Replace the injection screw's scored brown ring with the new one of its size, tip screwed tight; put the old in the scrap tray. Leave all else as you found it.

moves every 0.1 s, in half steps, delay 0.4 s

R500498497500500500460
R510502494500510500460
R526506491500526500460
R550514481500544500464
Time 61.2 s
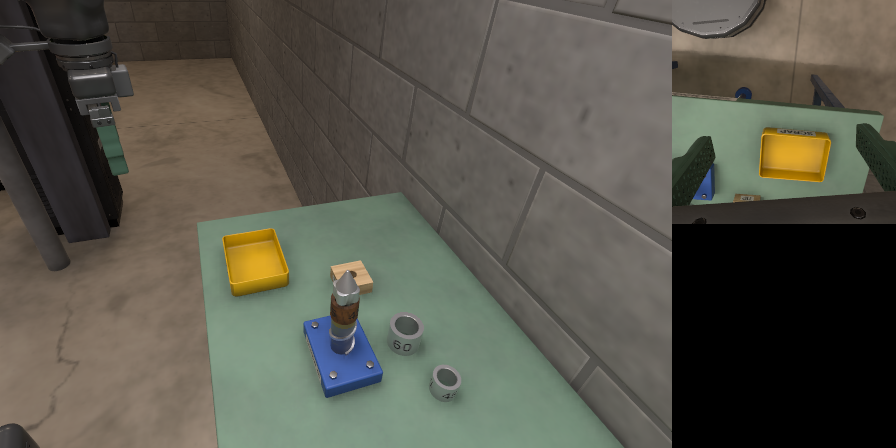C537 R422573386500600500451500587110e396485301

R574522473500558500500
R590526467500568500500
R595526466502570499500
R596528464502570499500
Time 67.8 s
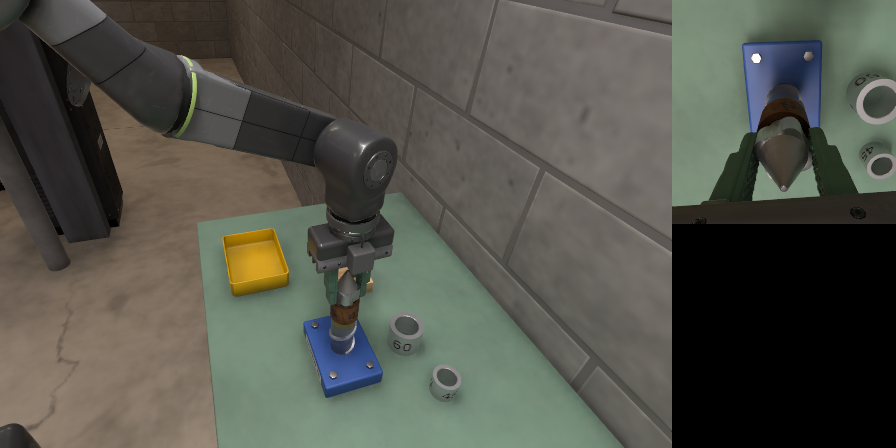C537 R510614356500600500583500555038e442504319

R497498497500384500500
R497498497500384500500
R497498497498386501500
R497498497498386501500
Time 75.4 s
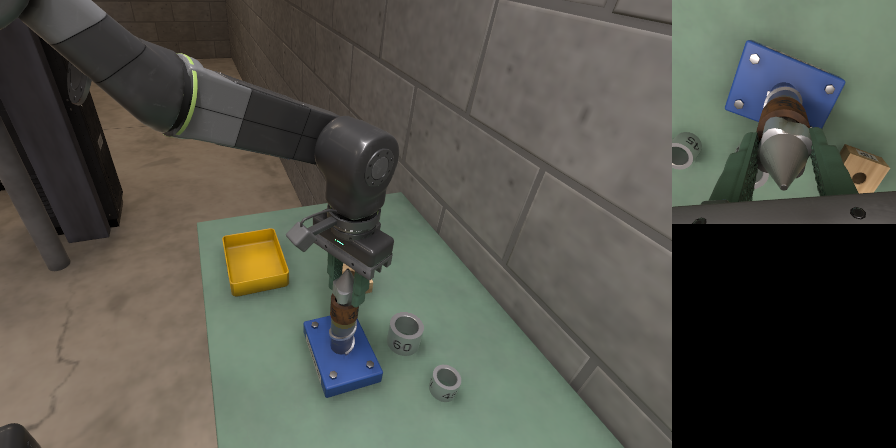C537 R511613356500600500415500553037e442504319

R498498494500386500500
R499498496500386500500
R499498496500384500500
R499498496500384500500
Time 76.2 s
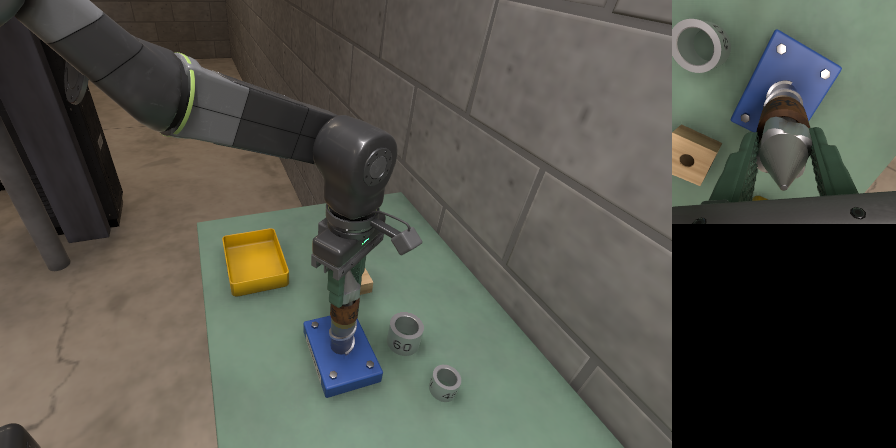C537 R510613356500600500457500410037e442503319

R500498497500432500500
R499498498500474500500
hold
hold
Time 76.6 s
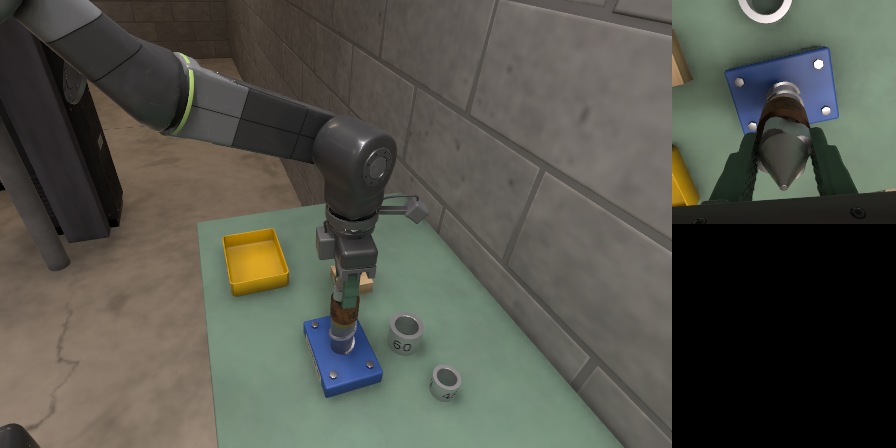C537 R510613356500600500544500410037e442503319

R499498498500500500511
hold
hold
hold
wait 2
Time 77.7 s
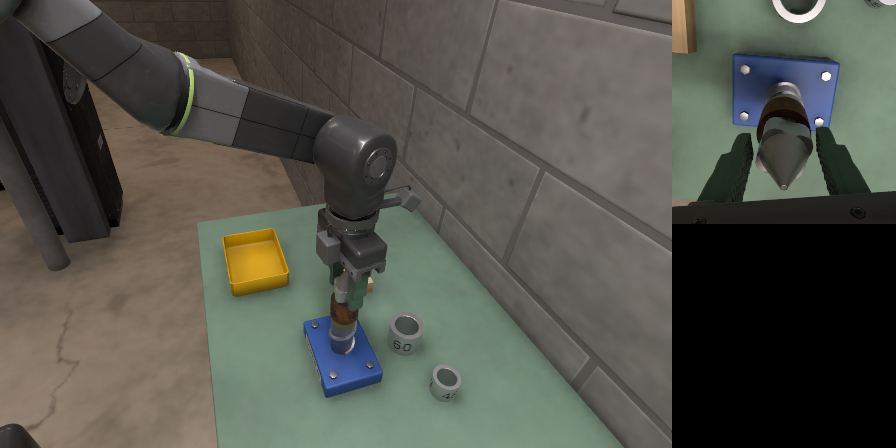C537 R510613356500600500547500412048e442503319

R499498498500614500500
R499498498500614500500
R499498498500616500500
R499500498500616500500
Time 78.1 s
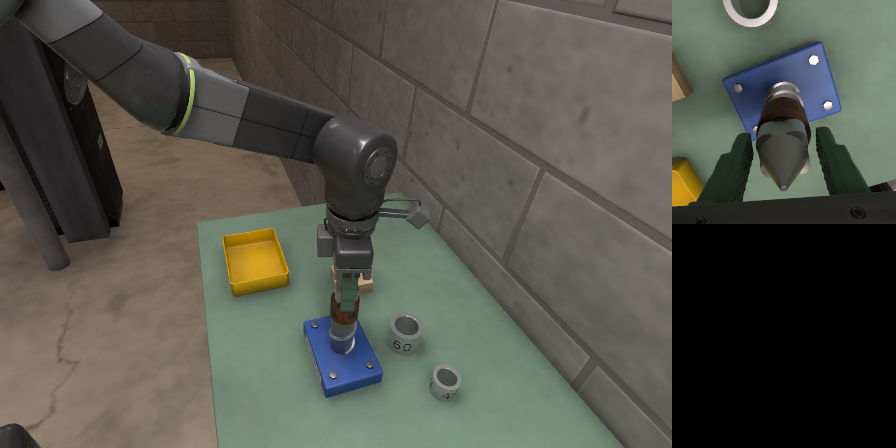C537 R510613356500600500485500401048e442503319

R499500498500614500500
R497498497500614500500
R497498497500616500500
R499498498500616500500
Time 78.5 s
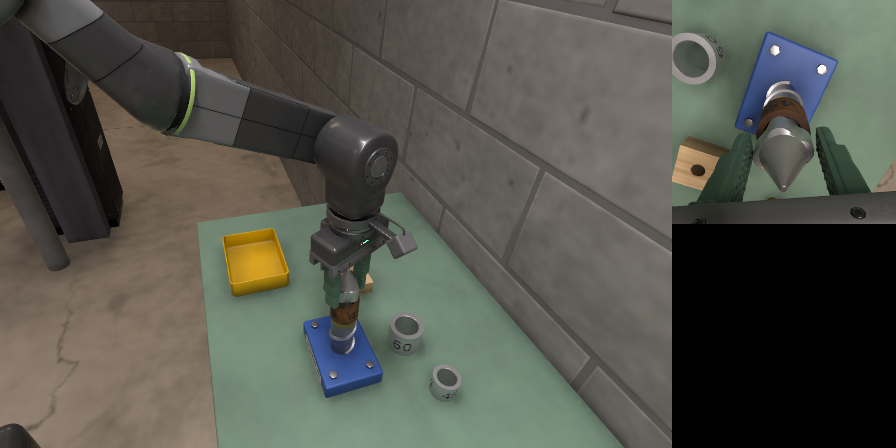C537 R510613356500600500416500446048e442503319

R500500500500614500500
R499498498500614500500
R499498498500614500500
R499498498500616500500
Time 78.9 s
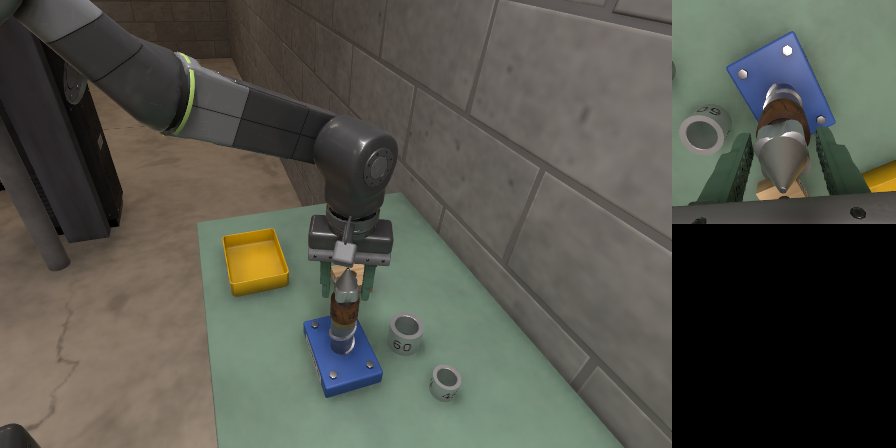C537 R510613356500600500404500527048e442503319

R499500498500616500500
R499498498500614500500
R499498498500614500500
R499498498500616500500
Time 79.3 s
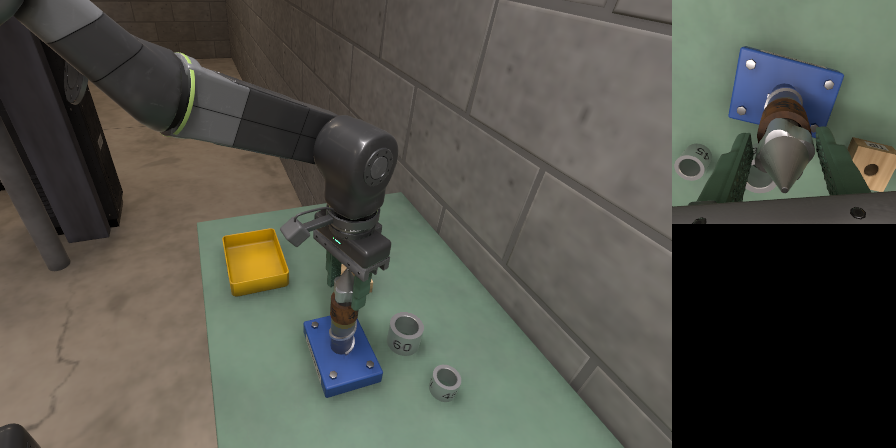C537 R510613356500600500456500590048e442503319

R499500498500616500500
R499498498500614500500
R499498498502614499500
R499498498502616499500
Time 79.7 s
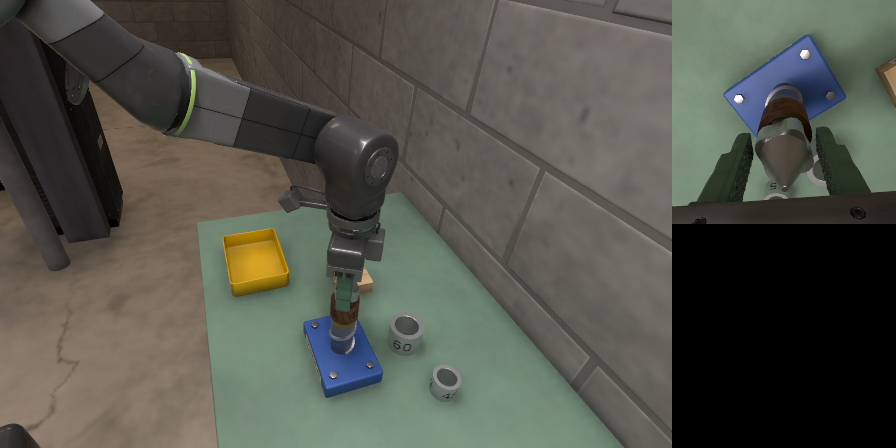C537 R510613356500600500538500593048e442504319

R496498498500616500500
R499498498500606500460
R499498498500568500460
R499500498500526500460
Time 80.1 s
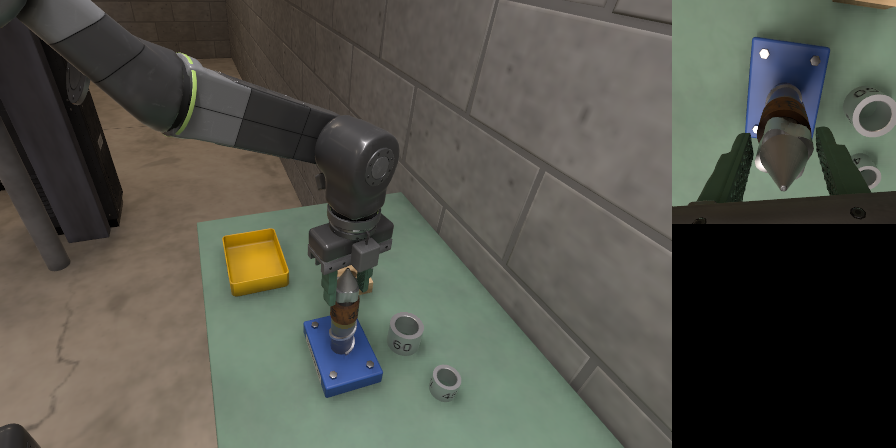C537 R510613356500600500594500533048e442503319

hold
hold
R499498498500500500490
R499498498500492500490
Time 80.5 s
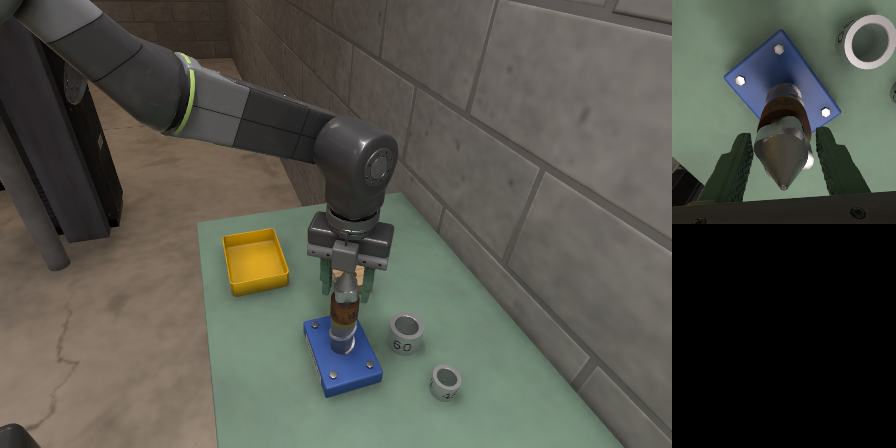C537 R510613356500600500596500472048e442503319

R499498498500452500490
R499498498500410500500
R499498498500390500500
R497498500500386500500
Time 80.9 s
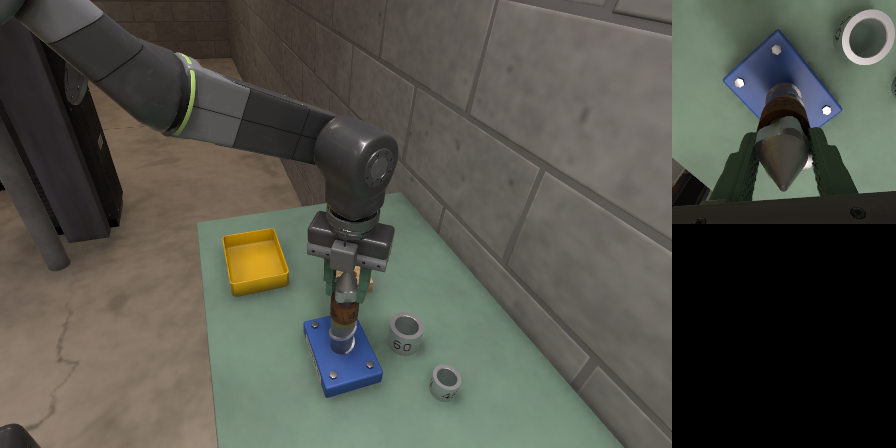C537 R510613356500600500596500472038e442503319

R497498500500384500500
R496498498500384500500
R496498498500384500500
R496498498500386500500
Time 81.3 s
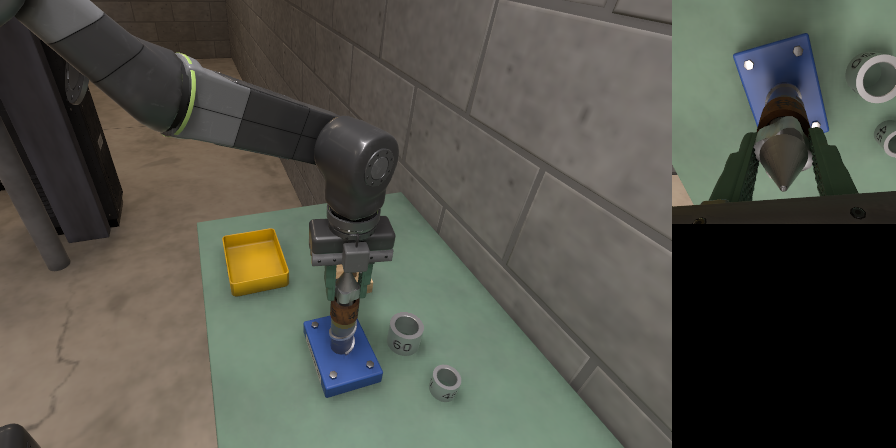C537 R510613356500600500594500535038e442503319

R496498498500386500500
R496498498500384500500
R496498498500384500500
R496498498500384500500
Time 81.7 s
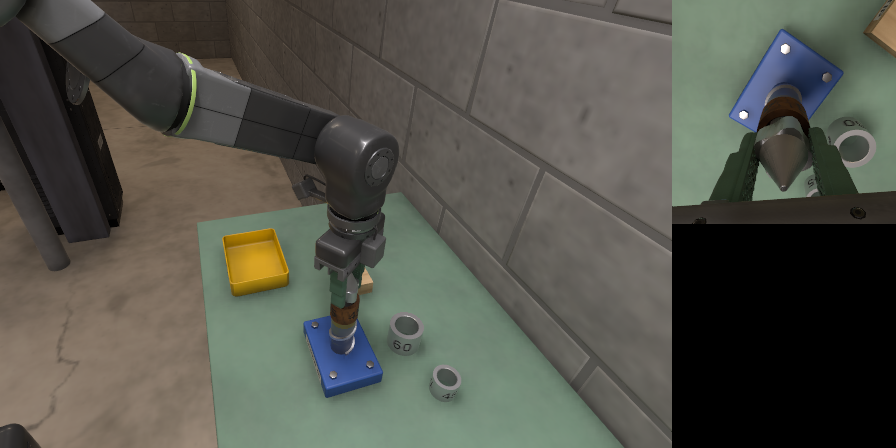C537 R511613356500600500536500593038e442503319

R496498495500386500500
R496498495500386500500
R496498495500384500500
R496498495500384500500
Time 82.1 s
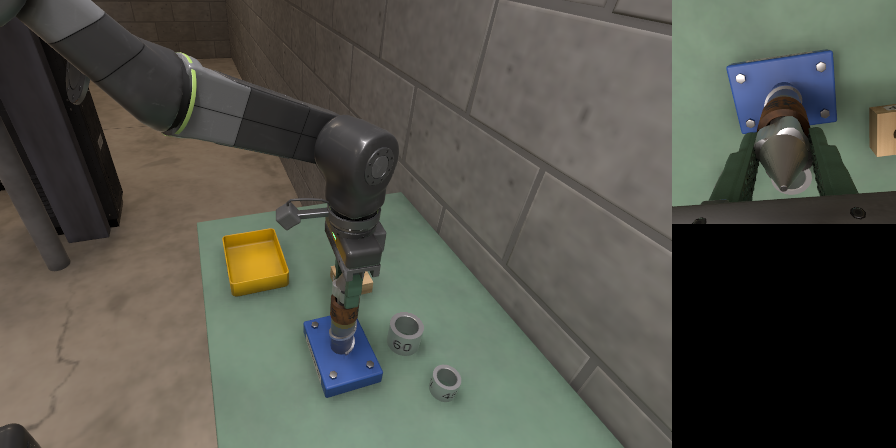C537 R511613356500600500454500589038e442503319

R496498495500386500500
R497498497500386500500
R497498497500384500500
R499498496500384500500
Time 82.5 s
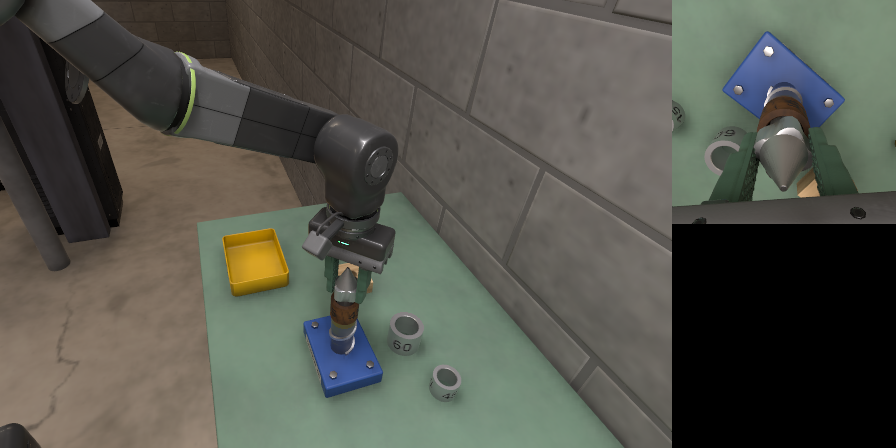C537 R510613356500600500403500524038e442503319

R499498496500386500500
R499498496500386500500
R499498496500384500500
R499498496500384500500
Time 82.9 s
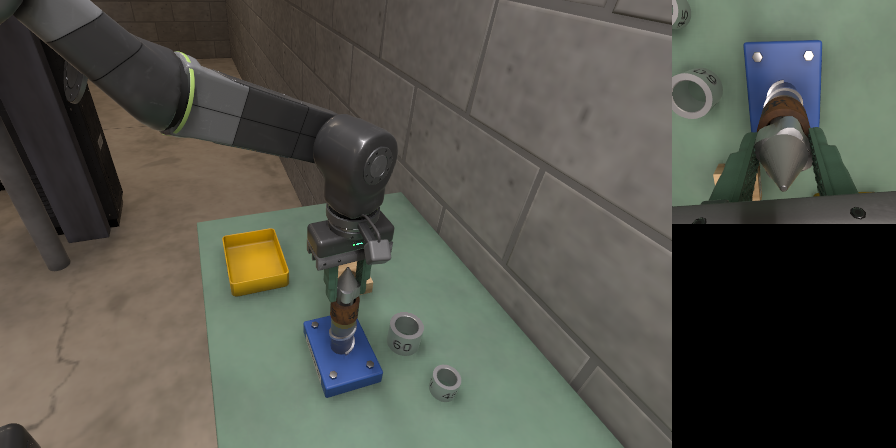C537 R510612356500600500418500443038e442503319

R499498496500384500500
R500498497500392500500
R499498498500432500500
hold
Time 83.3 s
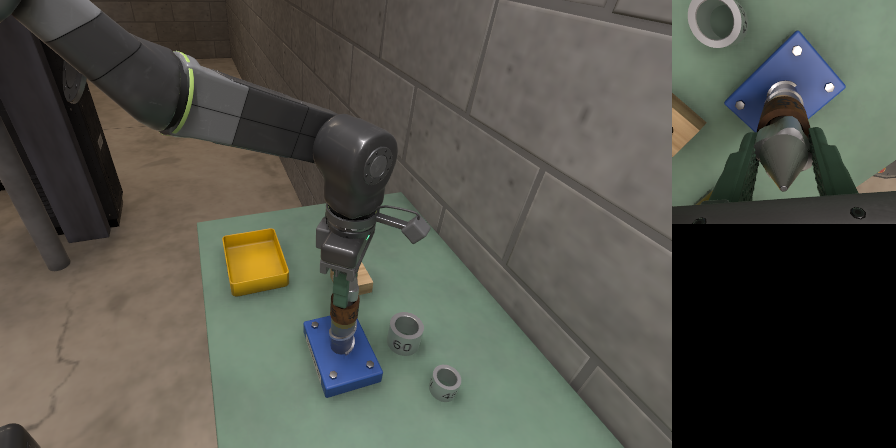C537 R510612356500600500488500401038e442503319

R499498498500496500500
hold
hold
R499498498500500500511
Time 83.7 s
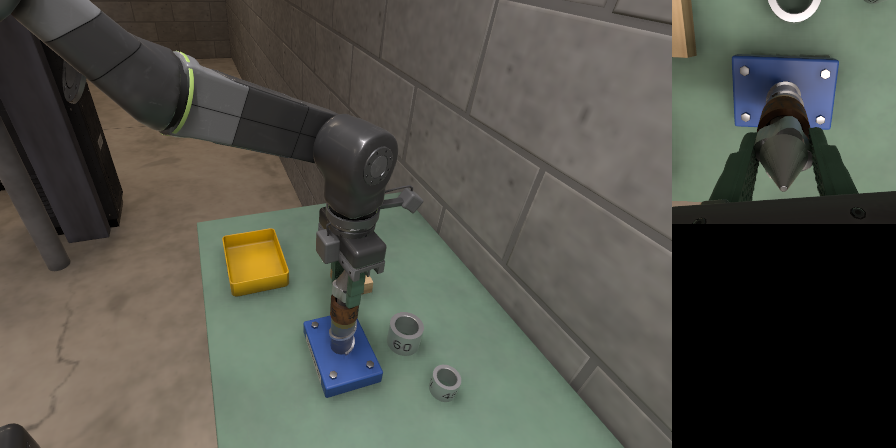C537 R510612356500600500548500412038e442503319

hold
hold
hold
R499498498500508500500
R499498498500548500500
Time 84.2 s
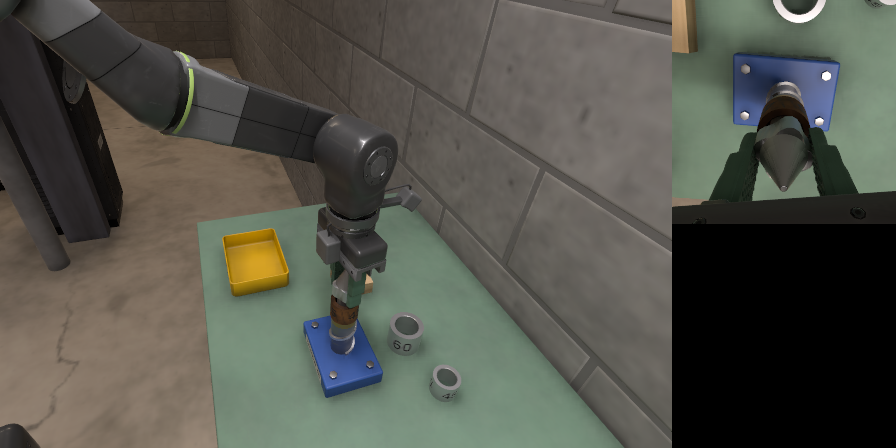C537 R510612356500600500548500412041e442503319

R499498498500590500500
R499498498500612500500
R499500498500616500500
R499500498500616500500
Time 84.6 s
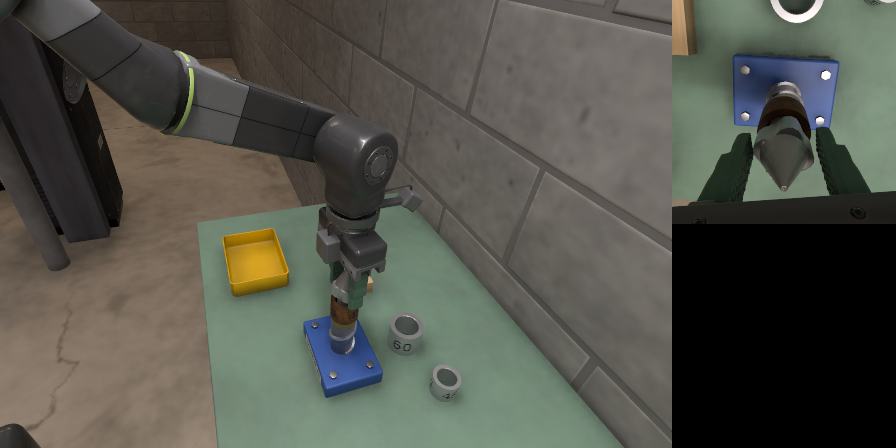C537 R510612356500600500535500406049e442503319

R497498497500616500500
R499498498500616500500
R499498498500618500500
R499500498500618500500
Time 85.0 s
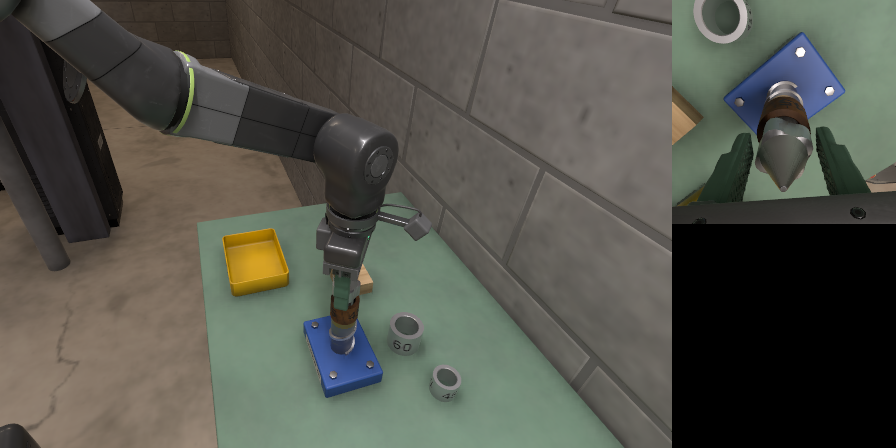C537 R510612356500600500454500411049e442503319

R499498498500616500500
R499498498500616500500
R499498498500616500500
R499498498500616500500
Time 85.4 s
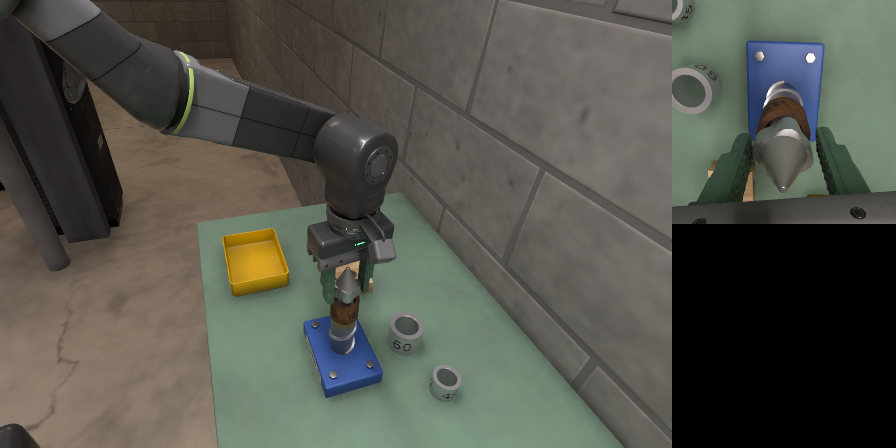C537 R510612356500600500403500477049e442503319

R499498498500616500500
R499500498500616500500
R499500498500616500500
R499498498500618500500
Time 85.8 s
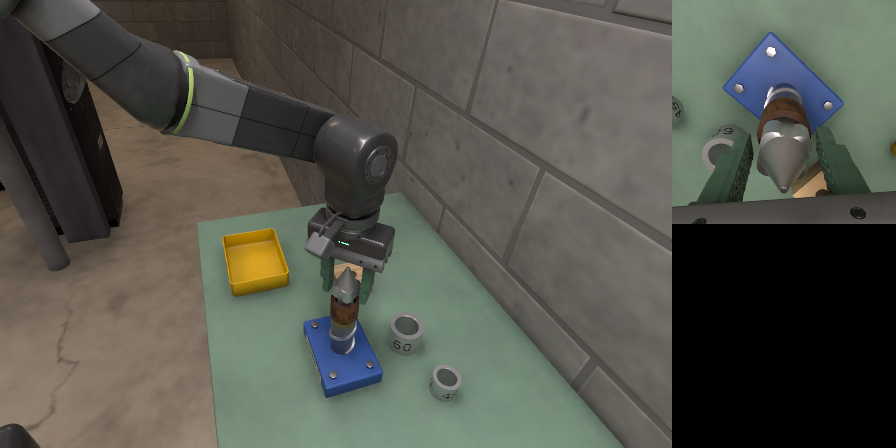C537 R510612356500600500419500558049e442503319

R499498498500618500500
R499498498500616500500
R499498498502616499500
R499498498502616499500
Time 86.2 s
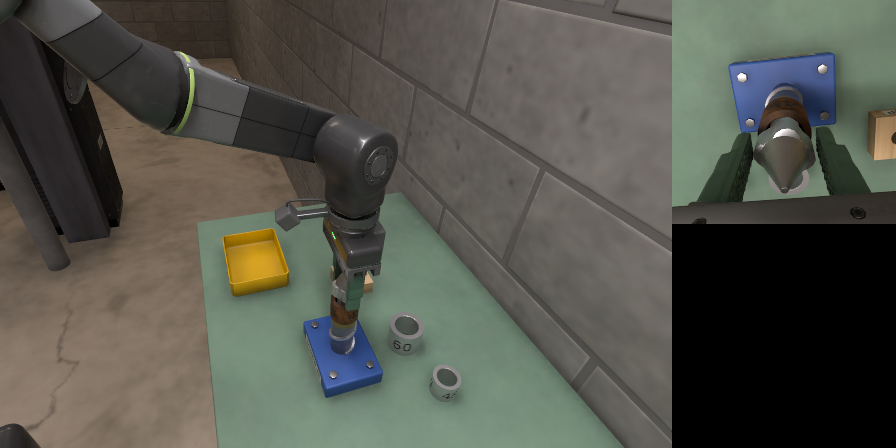C537 R510612356500600499491500600049e442503319

R497498497500608500460
R499500498500568500460
R499500498500526500460
hold
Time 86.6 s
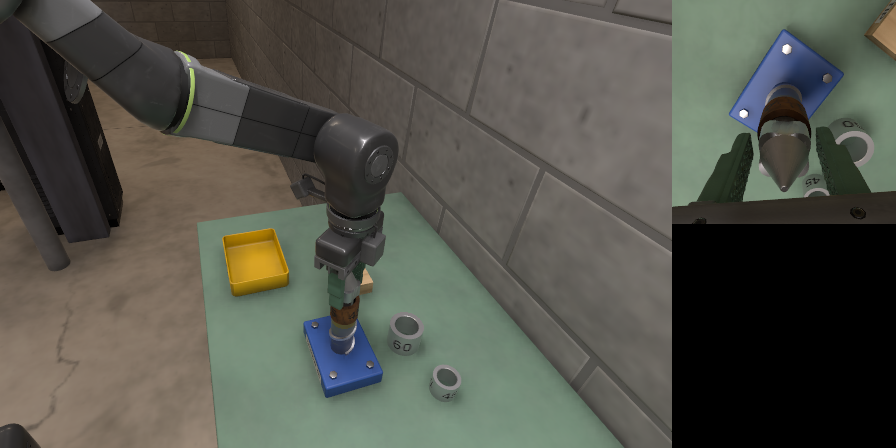C537 R510612356500600500569500572049e442503319

R496498498500500500463
hold
R496498498500492500500
R497498497500452500500
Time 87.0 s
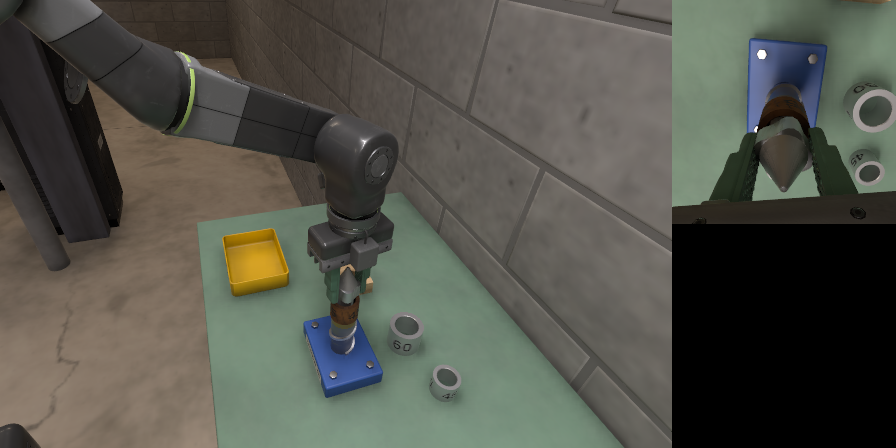C537 R510612356500600500588500548037e442503319

R497498497500408500500
R497498497500386500500
R496498498500382500500
R496498498500382500500
R496498498500382500500
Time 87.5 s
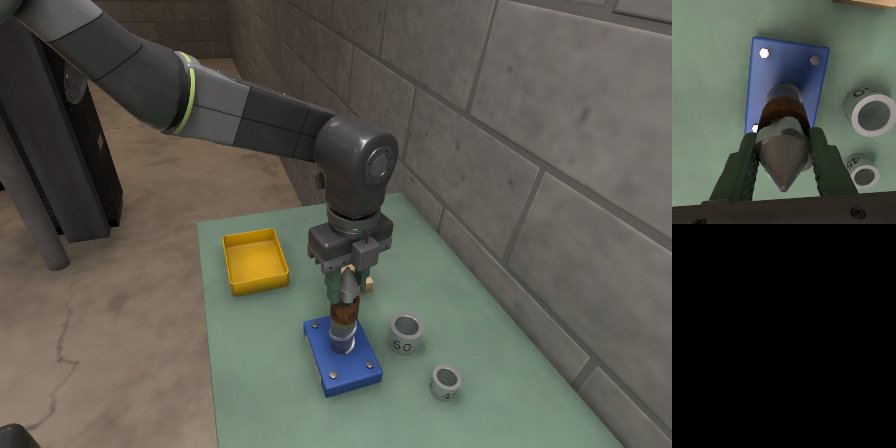C537 R510612356500600500575500566037e442503319

R497498497500382500500
R497498497500382500500
R497498497500382500500
R497498497500380500500
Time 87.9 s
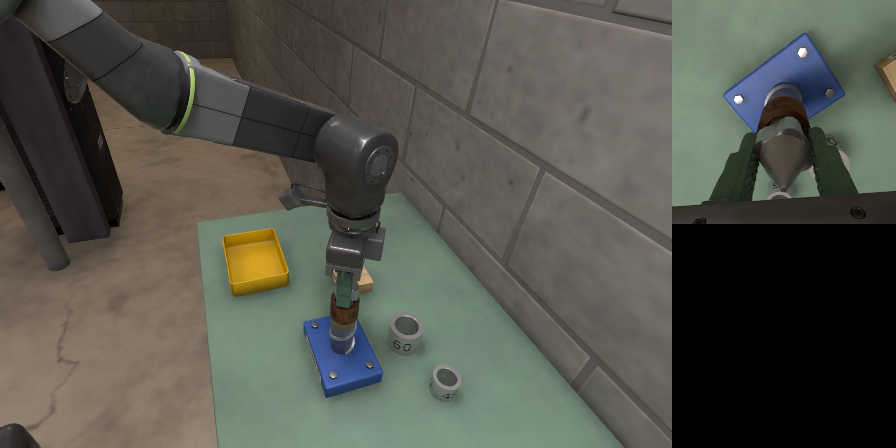C537 R511612356500600500500500600038e442503319

R497498497500380500500
R497498497500382500500
R497498497500382500500
R497498497500382500500
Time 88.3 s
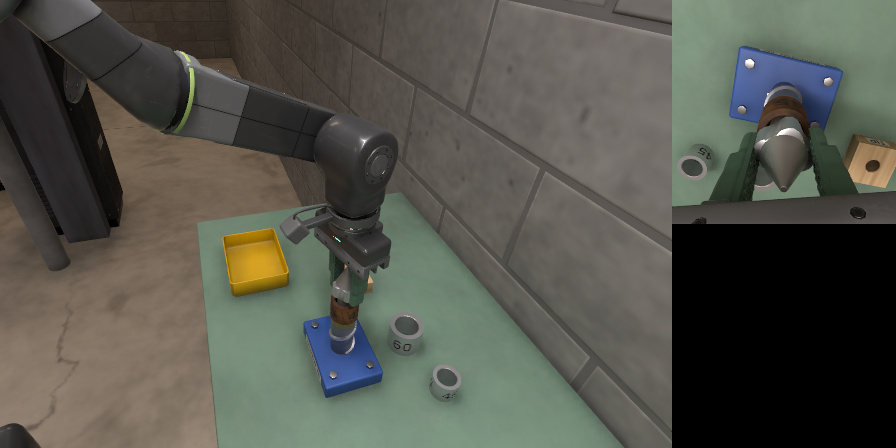C537 R510612356500600500424500566038e442503319

R497498497500382500500
R497498497500380500500
R497498497500380500500
R499498496500382500500
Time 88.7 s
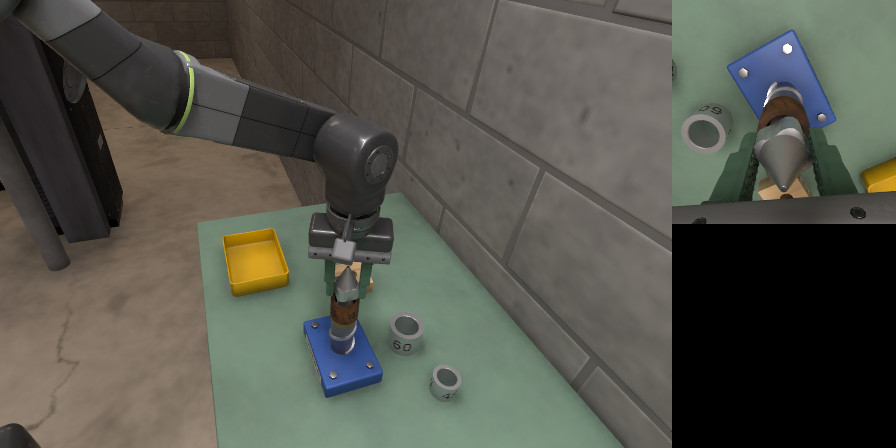C537 R510612356500600500403500475038e442503319

R499498496500382500500
R499498496500382500500
R497498497500382500500
R497498497500390500500
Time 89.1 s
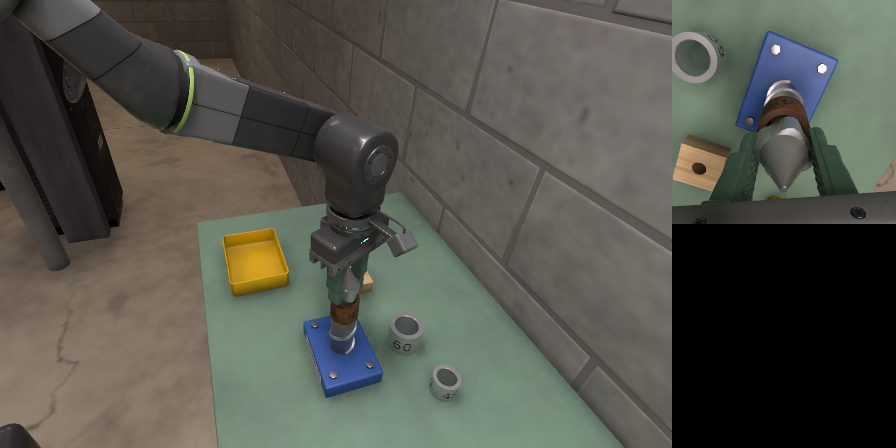C537 R510612356500600500447500415038e442503318

R499498498500430500500
hold
hold
hold
